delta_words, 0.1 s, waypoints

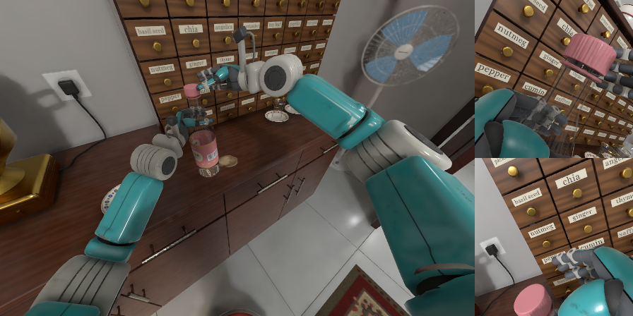R -76 107 348, -96 26 -13, -13 1 99, 63, tips 10 -5 82, 14 67 82, 3 69 83, -8 67 80, -19 67 69. L -81 185 357, 82 0 57, 56 18 -81, 30, tips 12 -2 83, 14 -42 83, 3 -40 83, -8 -46 80, -18 -65 70. Camera 376, 0 68 73, 100 0 0

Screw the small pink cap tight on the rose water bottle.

R left 22 down 4 away 1 close 9t500506501i500496501m500498500r500498500l500499501 L left 1 down 2 cw 1 close 29t501451483i499527485m501514493r500510497l500503501
